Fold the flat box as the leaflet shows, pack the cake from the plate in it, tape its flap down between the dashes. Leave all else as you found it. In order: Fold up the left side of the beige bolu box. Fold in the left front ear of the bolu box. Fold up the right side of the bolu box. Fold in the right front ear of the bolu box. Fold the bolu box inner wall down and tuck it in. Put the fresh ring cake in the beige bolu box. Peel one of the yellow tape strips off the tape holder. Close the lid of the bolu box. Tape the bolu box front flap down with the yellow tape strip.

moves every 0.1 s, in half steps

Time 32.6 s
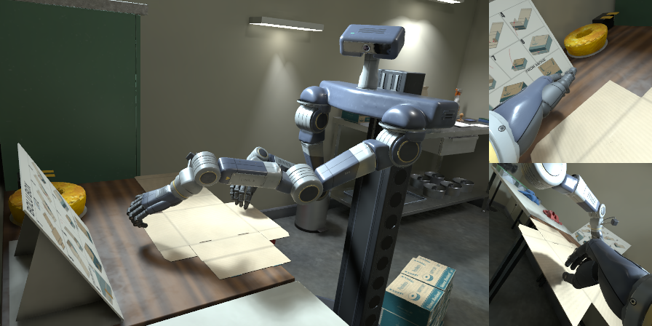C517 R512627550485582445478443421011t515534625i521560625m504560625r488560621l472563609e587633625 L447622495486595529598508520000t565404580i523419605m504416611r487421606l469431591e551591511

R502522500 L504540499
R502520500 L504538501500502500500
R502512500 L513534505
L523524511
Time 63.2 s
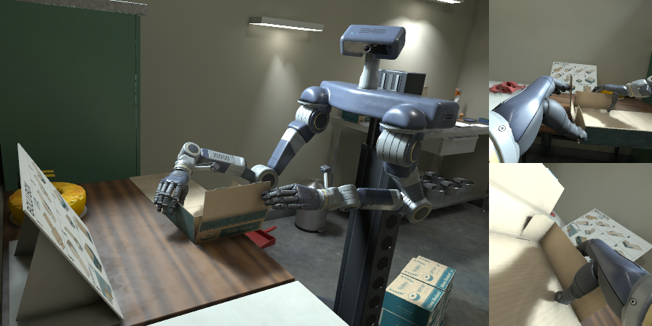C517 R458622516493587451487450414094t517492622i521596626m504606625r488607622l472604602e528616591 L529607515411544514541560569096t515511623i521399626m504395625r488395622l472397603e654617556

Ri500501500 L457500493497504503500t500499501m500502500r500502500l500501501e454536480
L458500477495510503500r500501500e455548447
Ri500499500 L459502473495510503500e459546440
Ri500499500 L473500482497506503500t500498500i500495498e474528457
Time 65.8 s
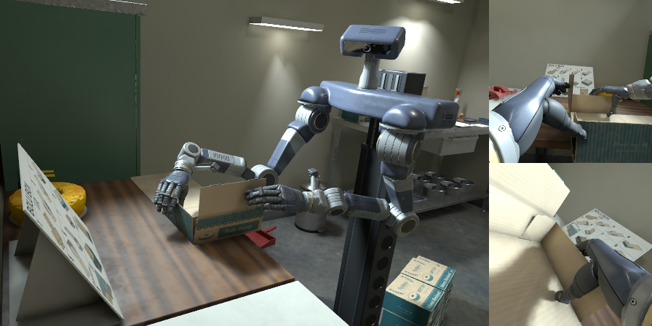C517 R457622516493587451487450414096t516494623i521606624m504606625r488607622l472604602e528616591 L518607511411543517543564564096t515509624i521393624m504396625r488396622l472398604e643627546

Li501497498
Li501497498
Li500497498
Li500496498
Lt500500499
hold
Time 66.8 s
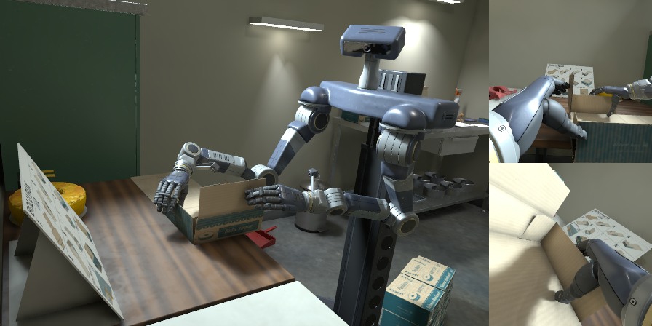C517 R457622516493587451487450414096t516494623i521605624m504606625r488607622l472604602e528616591 L518607511411543517543564564096t515510624i521394624m504396625r488396622l472398604e643627546

hold
Lt500499500
hold
Li500497498
Li500497498
Lt500498500i500497498
Li501496498
Lt501497500
Lt501496501
hold
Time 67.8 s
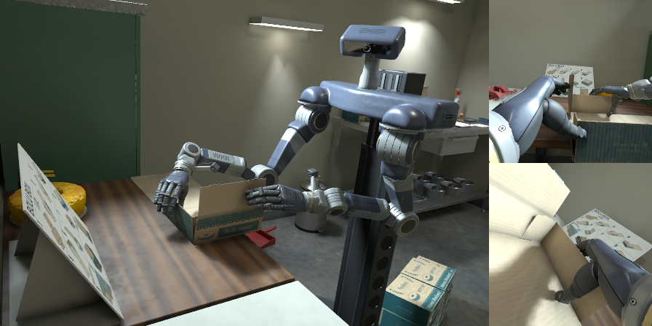C517 R457623516493587451487450414096t516494623i521605624m504606625r488607622l472604602e528616591 L518607511411543517543564564096t516508623i521394624m504396625r488396622l472398604e643627546

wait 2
Rt500498500 Lt500498500
Li500497498
Li500497498
Li500497498
hold
Li501496498
hold
R504508499500498500500 L501500504498508502500t499498501i501497498m500501501r500501500
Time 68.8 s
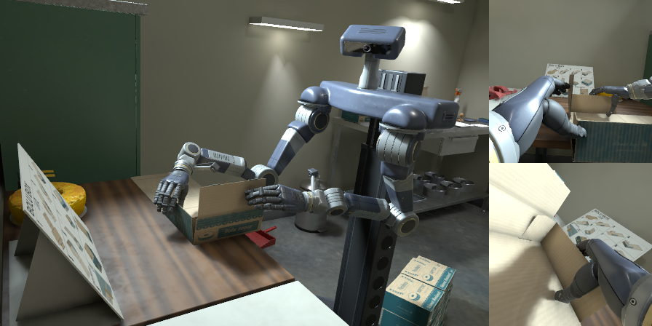C517 R457622516493587451487450414096t516494623i521605624m504606625r488607622l472604602e528616591 L518607511411543517543564564096t516506624i521394624m504396625r488396622l472398604e643627546

R504508499500494500500 L500500508495520505500i501497498e511512442
R506508499498492500500i500499501 L497500513493530506500i501497498m500501500l500501500e507514433
R506506499498490500500t500498499 L495498513492534508500t500501500i501497497e496514439
R506508501498492500500i500499500 L495496513492534508500i500500499m500502499r500501500l500501501
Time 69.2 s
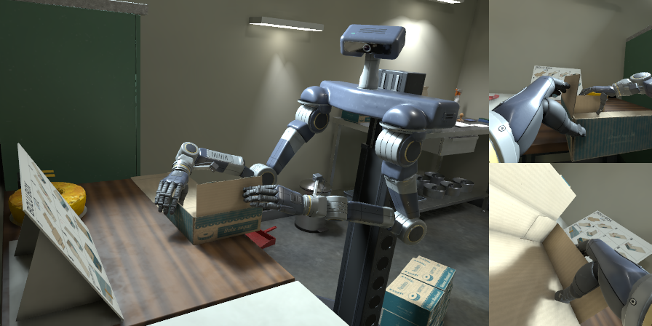C517 R458622516495587451492450414096t516493623i521606624m504606625r488607622l472604602e527615591 L517607514414540533552568552095t515505624i522393624m504398625r488397622l472399604e644630533

R504508501498494500500 L495494513491534504500t500502500i500504500m500501500l501502501
L493496514492534500500t500500501i500507502m500502500r500503500l501503502
L491500512494534491500t500499500i500508502r500502500l500501501
Ri500504499 L488504511494532483500i500508502r500505500
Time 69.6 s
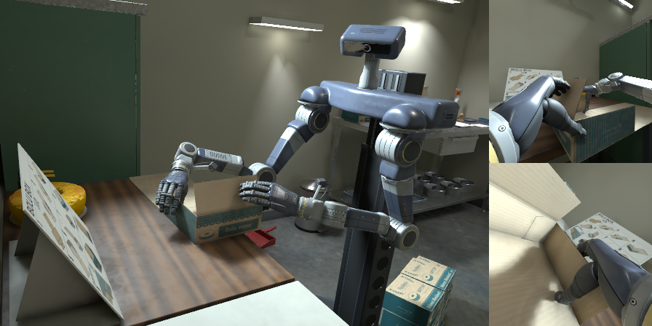C517 R458622516496587450494450414096t517493622i521602625m504606625r488607622l472604602e526614591 L516606517425543551563570533093t515507624i521398624m504400625r488400622l472401605e635633529

Ri500505498 L488506511493528477500t500491501i500509502m500502500r500502500l500501500
L488506511490524474500t500490502i500507502m500502501r500503500l500502501
L490508510489520470500t500494502i500504501r500504500l500503502
L490510509489516468500
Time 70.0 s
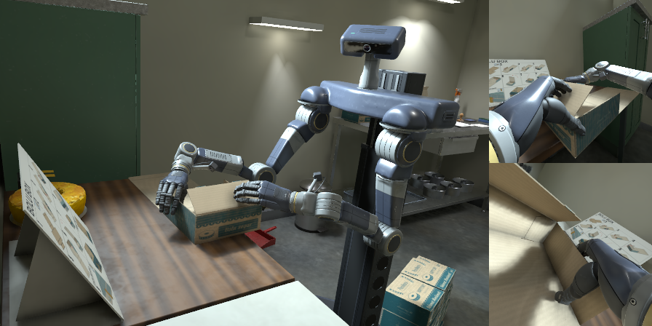C517 R458623516496587450494450413096t516493622i520603625m504606625r488607622l472604602e526614591 L515608519445559559580558516083t516502625i521407626m504400625r488403621l472404607e620635524

Ri501504499 L490510509486512466500m500501500
Ri501505498 L490512510486508464500t499498500
L492512508486504464500t499497500i500501500
Ri500502499 L494512508484500465500t499496500m500501500
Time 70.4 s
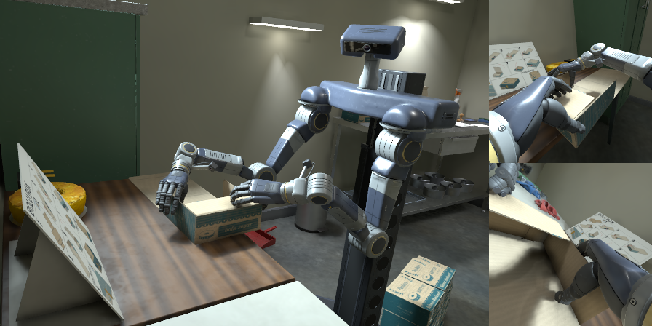C517 R458623516496587450494450413096t516493622i521605624m504606625r488607622l472604602e526614591 L513610520465575555592538506080t515500626i521407626m504402626r490402621l472405607e607634518

L495518507484500465500t500494500i500503500m500502500r498505501l500501500
Rt501499500i501503499 L497524505484504467500t500494500i500503500m500503500
L498528502485510473500t500493500i500504500m500504500r496507502l500501501
Ri501504499 L500532500486514476500t500493500i500504500m499505500r495509502l500502501
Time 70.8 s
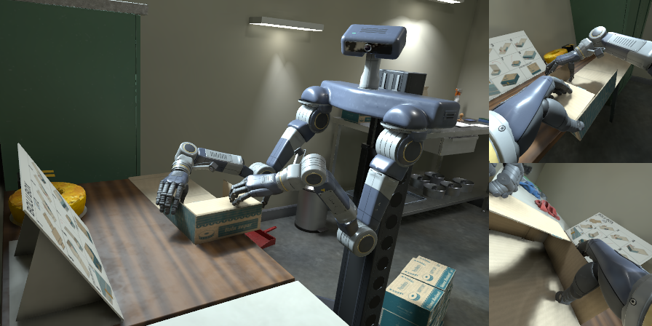C517 R458623516496587450494450414096t515493622i521605624m504606625r488607622l472604602e526614591 L514610520477587544597525501073t516494626i521410626m505401625r492400619l472406607e596631514

Rt502499500 L502534498487516478500t499492500i500504500m499507501
L503536497486516476500r497508502
Rt503498500i500499500 L501538496484516475500t496499500i500498500m498506501r497506502l500499500
Ri500498501 L497538495481518478500t495507499i500492500m499504501r497505502l500497499
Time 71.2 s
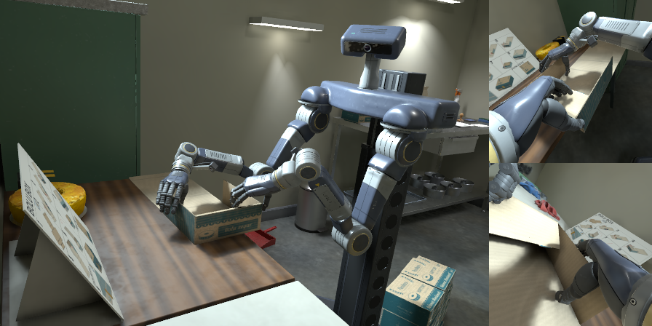C517 R458623516496587450494450414096t516494623i521607624m504606625r488607622l472604602e526614591 L515613519489593535598515489066t519491626i521414626m504406626r490405621l474405607e592629511

L491514490475520489500t496511498i500490499m500498500r498498501l498497499
R506506499 L491508490474520494500t497509498i500495499m500501500r498501501l498500500
L492506492477518499500t499499500i500502500r498501500
L493504495482518502500t500494501i500505500m500503500r499501500l499500500
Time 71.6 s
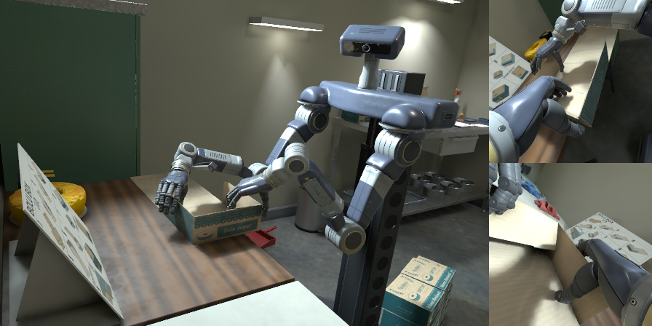C517 R458623516496587450494450414096t517494623i521607624m504606625r488607622l472604602e526614591 L513616516497598518596508473080t515502624i521406626m504406625r489404621l472404607e586626508

L493504497487518505500t500493501m500502500r499501500l500498499
Ri500498501 L494504499487518505500t500495500i500503500r499502500l500503501
R504506499500500500500 L494504499487516505500t500496500i500502500m500502500l500498499
L493502497487516505500i500502500m500502500l500508503
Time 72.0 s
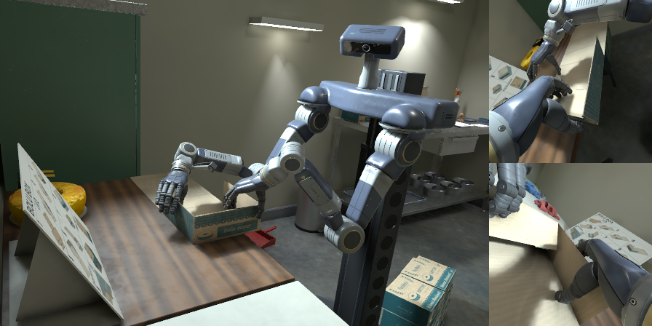C517 R458623516496587450494450414096t516494623i521606624m504606625r488607622l472604602e526614591 L511616515495600508591508460069t516494625i521411626m504408625r488405621l472405607e585625507

L493502497487518505500t500498500i500502500m500502500r500502501
L493502497487518505500
L495504497488516503500
L497506497488514503500
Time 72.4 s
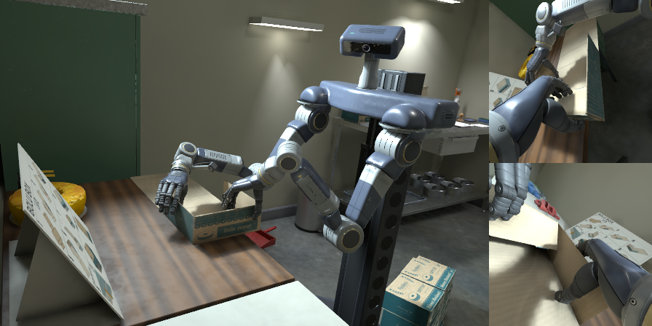C517 R458622516496587450494450414096t516494623i521606624m504606625r488607622l472604602e526614591 L509617514492600499585506448066t516492625i521413626m504409625r488407622l472411609e584624505

L497508497486514501500
L498508498484512500500
L498508498483512498500
L499510496485512497500
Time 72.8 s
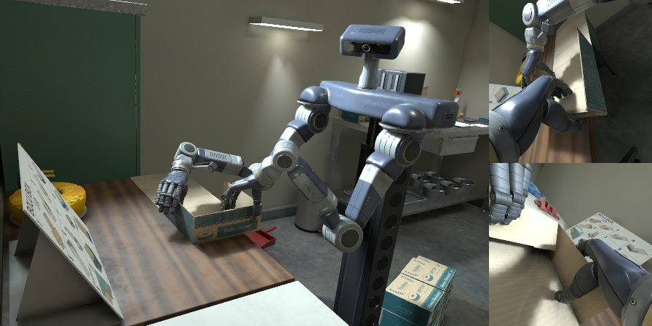C517 R458622516496587450494450414096t516494623i521606624m504606625r488607622l472604602e526614591 L508618513491599488579500439065t516492625i521413626m504409625r488407622l473411609e583623504

L499512496487512499500t500498500i500503500m500503500
L501512496487510499500m500503500
L503510495490508500500t500497500m500503500
L503510495495506503500t500497499i500503500m500503500
